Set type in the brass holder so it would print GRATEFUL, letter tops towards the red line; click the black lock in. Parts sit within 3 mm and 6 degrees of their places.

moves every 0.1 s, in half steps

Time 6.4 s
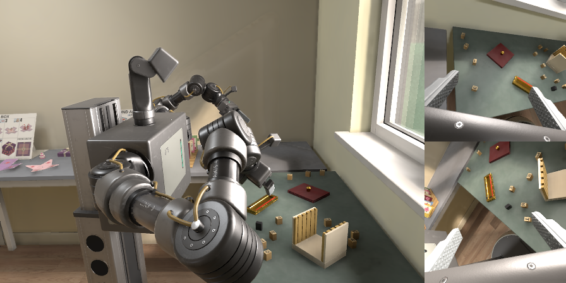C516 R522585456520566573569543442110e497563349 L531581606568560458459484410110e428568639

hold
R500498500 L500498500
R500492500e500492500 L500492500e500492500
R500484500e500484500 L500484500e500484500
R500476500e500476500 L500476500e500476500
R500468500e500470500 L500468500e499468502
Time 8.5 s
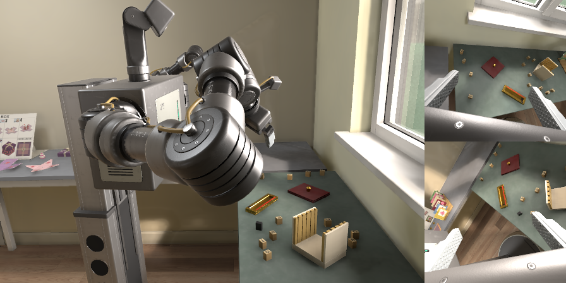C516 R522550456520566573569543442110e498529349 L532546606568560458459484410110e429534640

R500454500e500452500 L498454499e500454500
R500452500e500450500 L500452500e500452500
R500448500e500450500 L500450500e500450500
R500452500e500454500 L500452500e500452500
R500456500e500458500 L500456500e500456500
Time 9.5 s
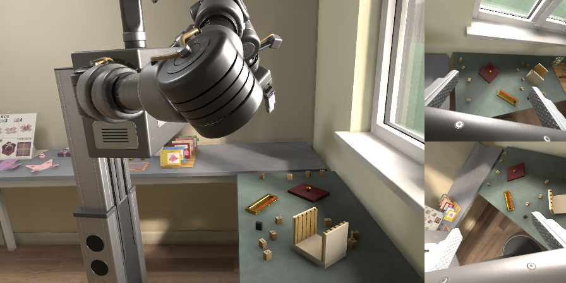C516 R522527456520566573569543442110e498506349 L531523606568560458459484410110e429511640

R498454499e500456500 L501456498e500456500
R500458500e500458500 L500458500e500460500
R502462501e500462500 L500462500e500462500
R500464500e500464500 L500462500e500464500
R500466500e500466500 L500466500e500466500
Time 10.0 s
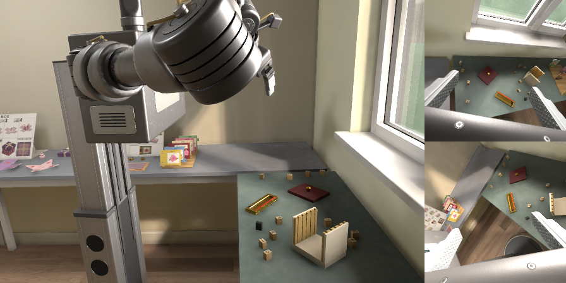C516 R522518456520566573569543442110e498496350 L532514606568561458459484410110e429501640

R501464498e500466500 L498466499e500466500
R500460500e500460500 L498460499e500460500
R498456499e500456500 L500456500e500456500
R498458499e500456500 L500456500e500454500
R500462500e499460498 L500462500e498456499
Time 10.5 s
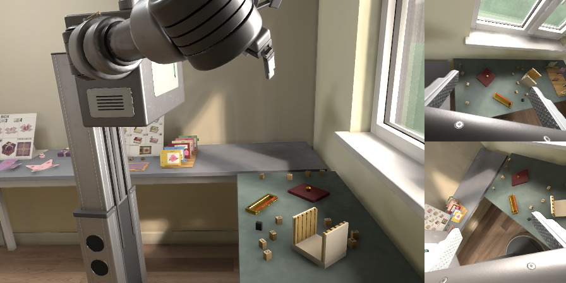C516 R522507456520566573569543442110e498486349 L531503606568560458459484410110e429491640

R500466500e498464499 L500466500e498460499
R500474500e500472500 L500474500e498470499
R500482500e500480500 L500482500e501480498
R500490500 L500492500
L500496500
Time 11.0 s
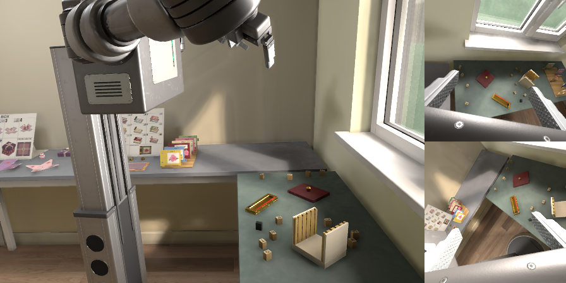C516 R522501456520566573569543442110e497479349 L531497606568560458459484410110e428484639

hold
hold
hold
hold
B500500504
B500500510
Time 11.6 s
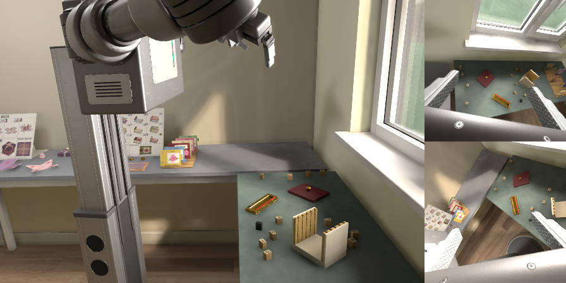C516 R522501456520566573569543442110e498479349 L531497607568561458459484410110e428484639

R500500500 B500500518
B500500524
L498500501 B500500531
L498500501 B500500537
B500500543
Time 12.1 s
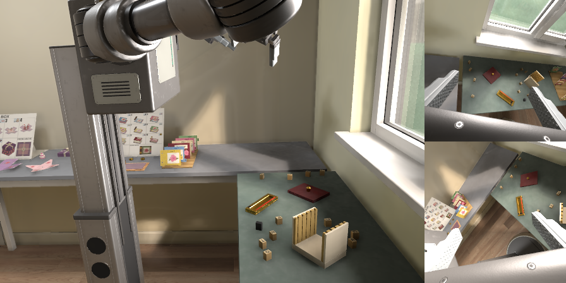C516 R526501466512566574575543450110e511479356 L517497617572561466469484406110e414484638

B500500548
R499500502 B500500554
L498500501 B500500558
B500500563
R500498500 B500500567
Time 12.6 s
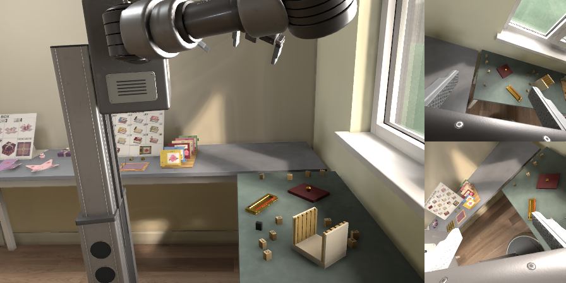C516 R528501487496566575584543467110e536479375 L489497632577560482489484402110e384484631

R500498500 B500500572
B500500575
B500500579
B500500580
B500500583
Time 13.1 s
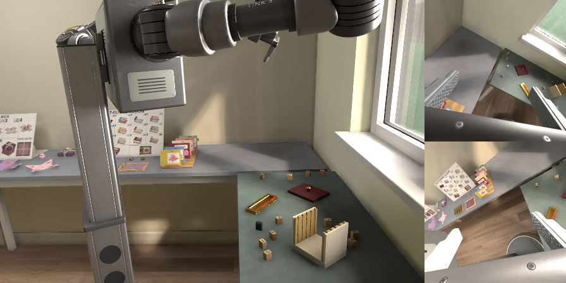C516 R525501514475566571590543492110e564479409 L446497642580560504518484403110e346484612

L498498499 B500500586
B500500587
B500500586
B500500586
R500500500 B500500587
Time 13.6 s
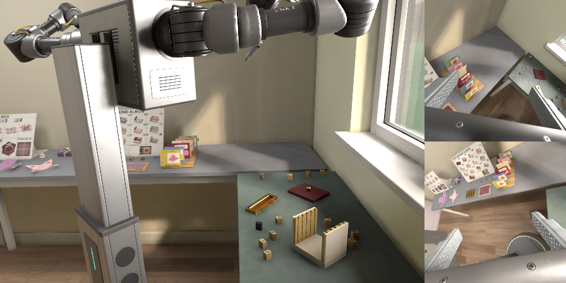C516 R513501542453566559588543521110e583479454 L397497639574560529547484413110e312484579

B500500586
B500500585
B500500583
B500500579
B500500577
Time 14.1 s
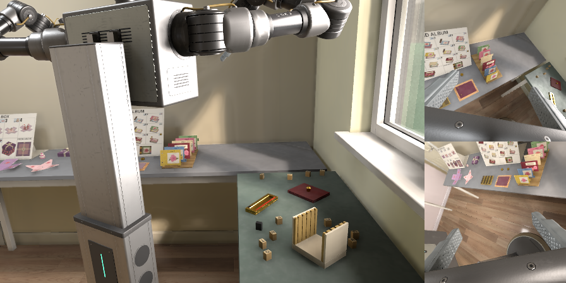C516 R493501565438566542577543546110e586479502 L353497621562560550571484432110e290484538

B500500575
B500500572
B500500567
B500500562
L502500501 B500500556
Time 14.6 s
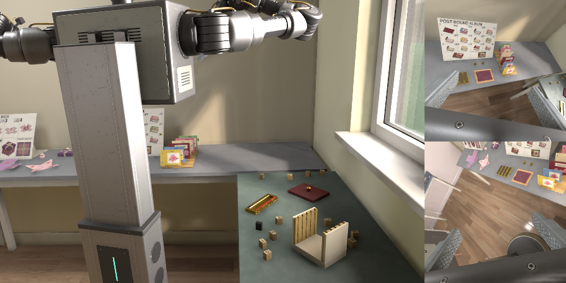C516 R472501577429566525563543564110e578479541 L323497597547560564586484452110e283484500

R502500499 B500500551
B500500546
B500500541
B500500534
L502500501 B500500528
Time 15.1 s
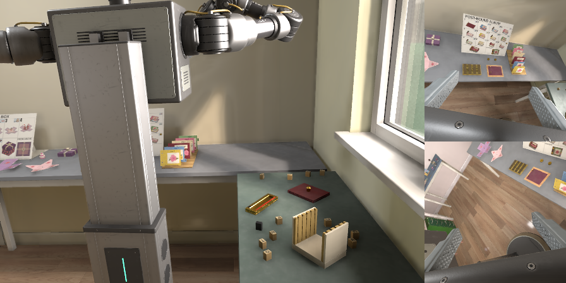C516 R458501582426566514553543573110e567479565 L308497579537560571593484466110e283484475

B500500522
B500500516
R504500499 L501500502 B500500509
B502500503
B511500500
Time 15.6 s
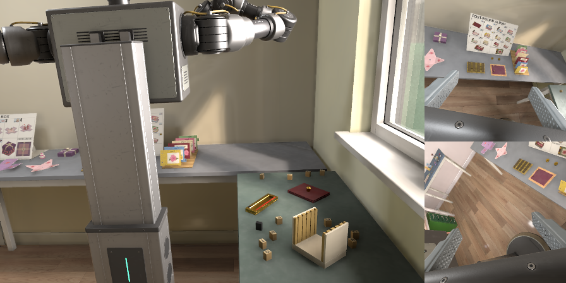C516 R455501583426566511550543575110e564479571 L304497575534560572594484469110e284484468

B525500499
B539500499
B550500499
B558500499
B561500499
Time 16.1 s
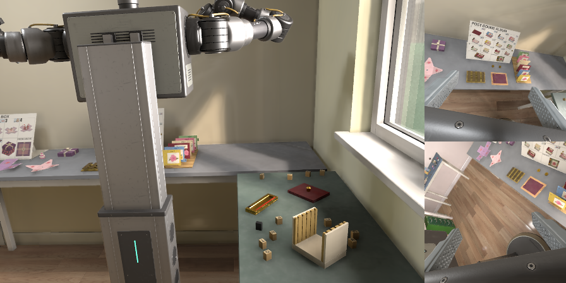C516 R457501609426566512550543575110e565479592 L306497600534561572594484469110e285484490

B560500499
L500496492 B556500500
B548500500
R499498496 B536500500
B523500500
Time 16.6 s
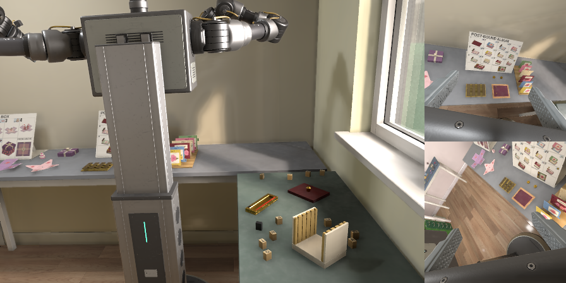C516 R459502634426566511550544575110e567479619 L308497626534561572594484469110e287484517

B508500498
B501500491
B499500480
L502498494 B499500466
R504502507 B500500454
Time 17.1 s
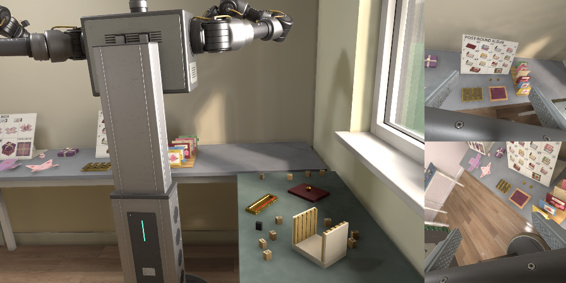C516 R465501631427566517555543572110e571479614 L314497633539560570591484463110e286484527

L507502512 B500500443
R505502505 B500500434
L502498499 B500500428
B500500424
L501498496 B500500423
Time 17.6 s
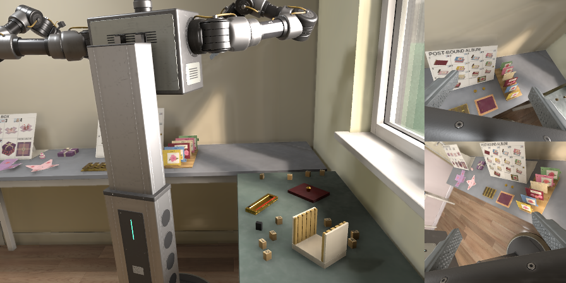C516 R485501623432566533570543557110e585479579 L339497660554560559580484443110e287484565

B500500424
B500500426
B500500430
B500500437
L497498495 B500500447
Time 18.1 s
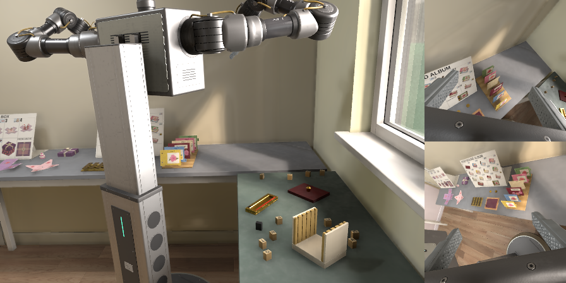C516 R507501605444566551583543535110e590479538 L377497682568561541561484422110e299484603

B500500458
B500500469
B500500481
L496502501
R497500503
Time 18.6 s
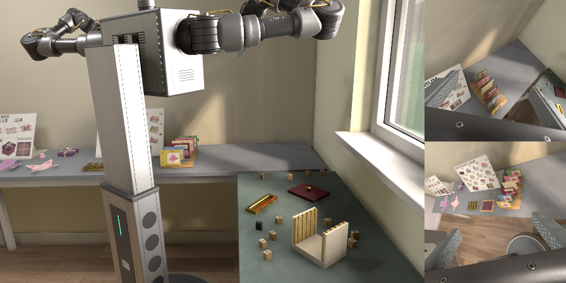C516 R512501599449566555586543528110e589479522 L389497686571561535555484418110e306484616

hold
hold
hold
R502500499
hold
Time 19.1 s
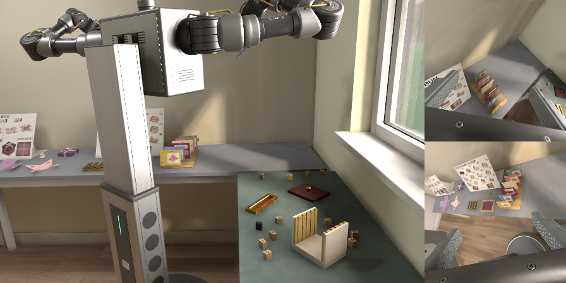C516 R511501600449566555586543528110e589479523 L388497686571560536555484418110e306484615

hold
hold
R500522500500500500460
R502548501500500500460
R512576501501502498460
R528592504503506497500
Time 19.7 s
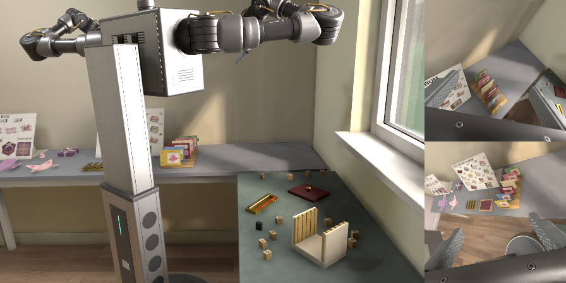C516 R512510600449566555586543528095e590486522 L388497686571560536555484418110e306484615

R550604507504512495460
R570608509506516493460
R586606511507518491469
R594602511507520489500
R598598512506522487500
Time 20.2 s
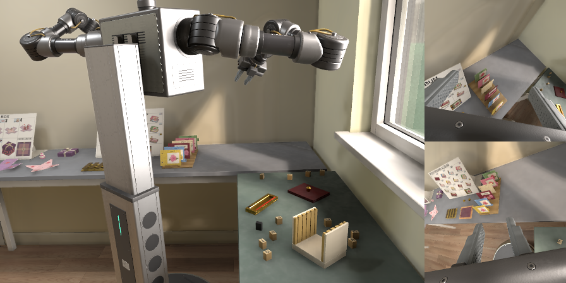C516 R530536603461566564591536519035e588506508 L388497686571560536555484418110e306484615

R601596511506522487500e485544440
R605594510506524487500
R606592508506524487500
R606590506506522487500
R609592505506522487500
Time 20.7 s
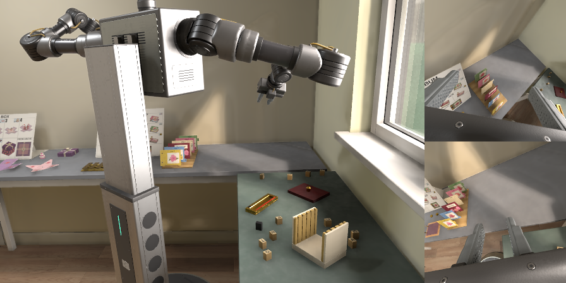C516 R555560605481566573597526502035e584517495 L388497686571560536555484418110e306485615

R609590505504524486500
R607588502504524486500
R607590502504524486500
R606590500504522486500
R604590499503522488500
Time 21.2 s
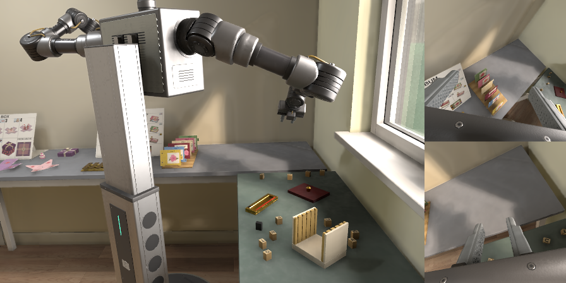C516 R582583606502565576598515484035e580526491 L388497686571560536555484418110e306485616

R604592498503522488500
R603596495501522488500
R599596494501520488500
R593598494501520488500
R586600495501518488500
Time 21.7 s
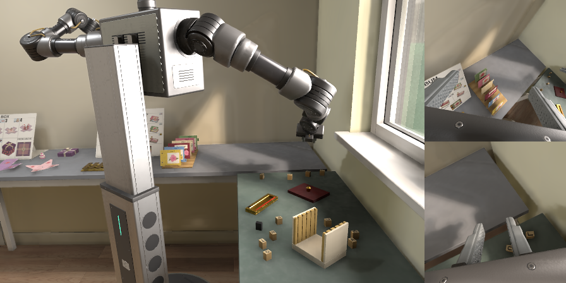C516 R607608604521564574594506468035e575538497 L388497686571560536555484418110e306485615

R574600493501516490500
R562594494502514492500
R542580497502510494500
R525564501501506496500
R514544504501504498500
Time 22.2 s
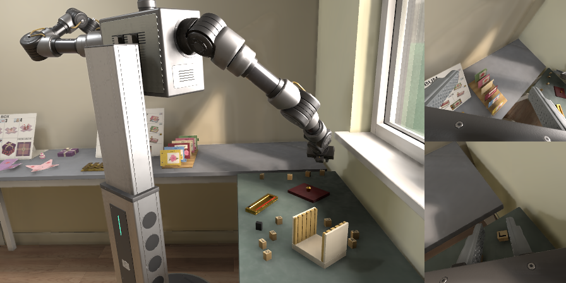C516 R620629602532562572591501459035e567549512 L388497686571561536555484418110e306484616

R505528504
hold
R500504500
hold
hold
hold
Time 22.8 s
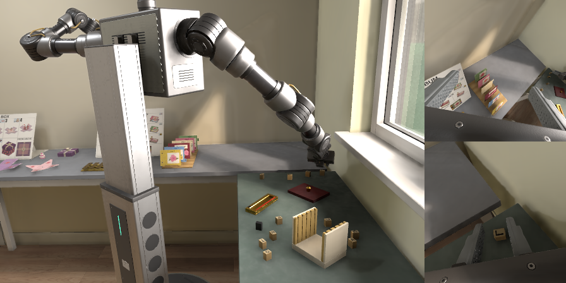C516 R621634602533562571591500458035e565551516 L388497686571560536555484418110e306485616

R501512502500502500500
R503526505500504500500
R503534505500504500500
R505534504501504498500
R504528501
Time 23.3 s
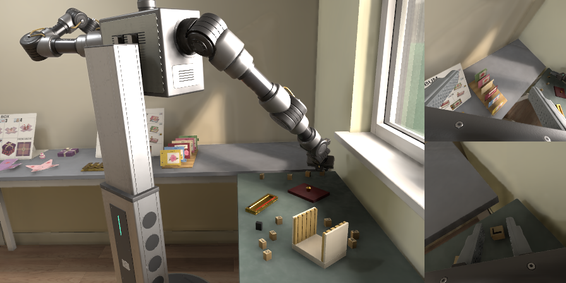C516 R622641603535561571590500456035e561554524 L388497686571560536555484418110e306485615

R500520500
R501510498
R500504500
hold
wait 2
R500500500500500500465
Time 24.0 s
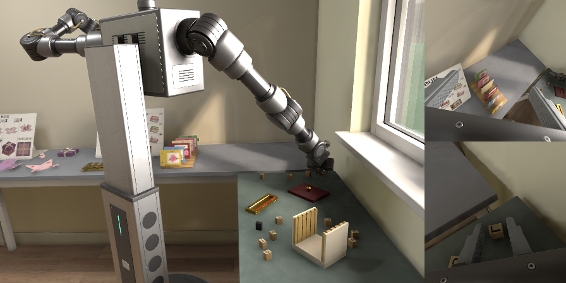C516 R622643603535561571589500455035e559555529 L388497686571560536555484418110e306485616

hold
hold
hold
hold
hold
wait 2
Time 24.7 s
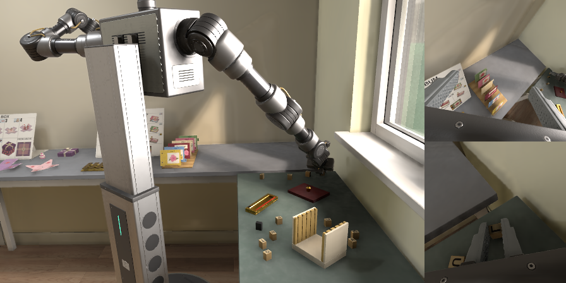C516 R622643603536561571589500455020e559555530 L388497686571560536555484418110e306485615

R498486499
R495472495
R480462476500502500500
R458462457500504500500
R435466436500508500500
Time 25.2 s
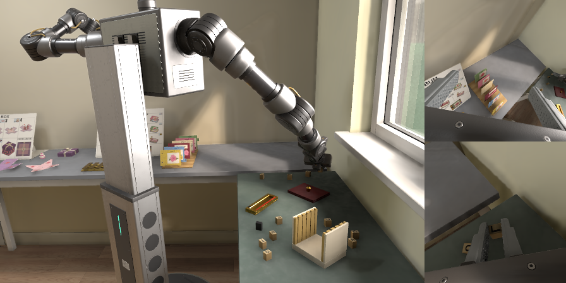C516 R617636597538562569588499453020e564553511 L388497686571560536555484418110e306485616

R417468425502508501500
R406474418502508501500
R402480419502510501500
R401484421502510501500
R402488419500510500500
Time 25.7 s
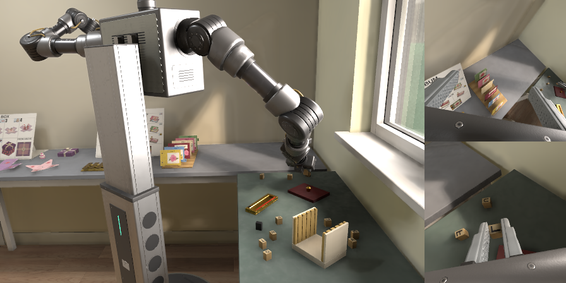C516 R593630577543562566584500446020e561550482 L388497686571560536555484418110e306485615

R402490419500510500500
R399494422500510500500
R398496424502510501500
R396498424502510501500
R398500426501510498500
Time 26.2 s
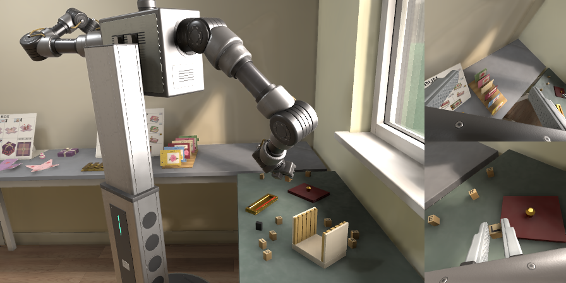C516 R571628559548562562579500439020e552549465 L388497686571560536555484418110e306485616

R396502426501510498500
R403506432501510498500e439520467
R413510441500508500500
R429514456501506498500
R444518464500506500500
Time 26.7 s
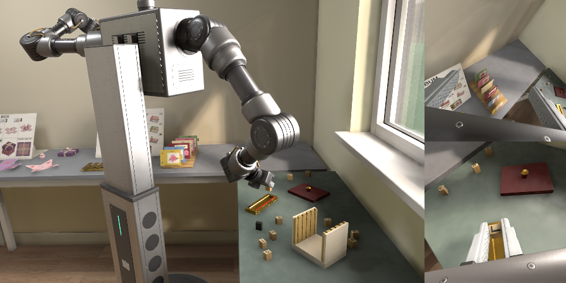C516 R547630541553562558574500433020e537553456 L388497686571560536555484418110e306484615

R465518478
R482516489500502500500
R495510496
R498504499
hold
hold
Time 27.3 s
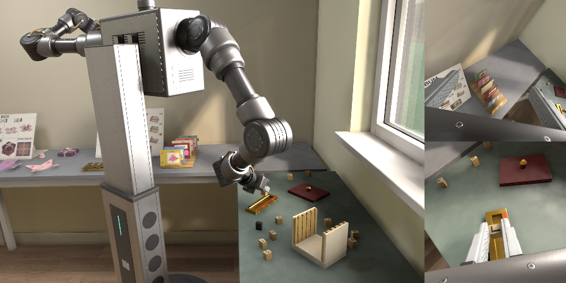C516 R544633539554562558573500432020e532555455 L388497686571560536555484418110e306484615

R515504514
R529510531
R537514537
R532518534
R519522520
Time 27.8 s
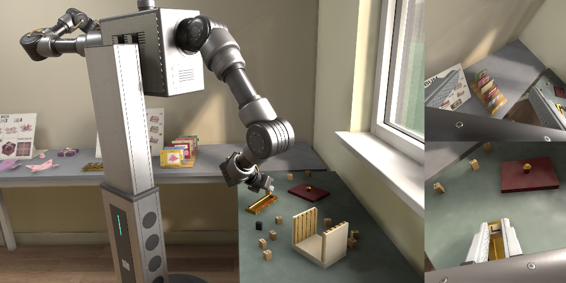C516 R550636545554562558573500432020e535557460 L388497686571561536555484418110e306484615

R508522508
R502522501
R501520502
R501516502
R501512502
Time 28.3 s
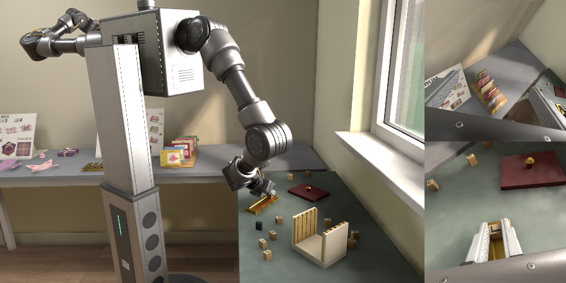C516 R551641547554562558573500432020e534560462 L388497686571560536555484418110e306484615

hold
hold
R500500500
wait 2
R500500500500500500516
hold
